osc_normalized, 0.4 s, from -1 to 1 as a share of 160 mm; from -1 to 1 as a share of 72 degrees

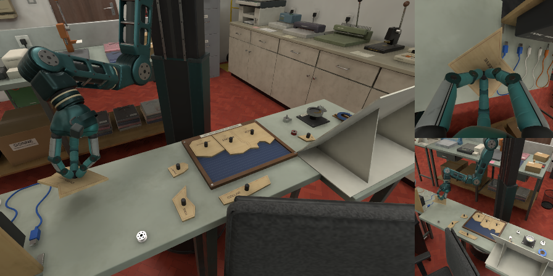R 511 3 100, 44 -2 -90, 31 -94 17, 6, tips 0 -11 152, 10 6 152, -10 6 152. Base. Camera 750 432 463, -75 -28 -60, -33 94 -3

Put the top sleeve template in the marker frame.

[0.102, -0.005, 0.003, -0.227, -0.118, 0.346, 1.00, 0.000, 0.000, 0.000, 0.000, 0.000, 0.000, 0.000, 0.000, 0.000, 0.000, 0.000, 0.000]
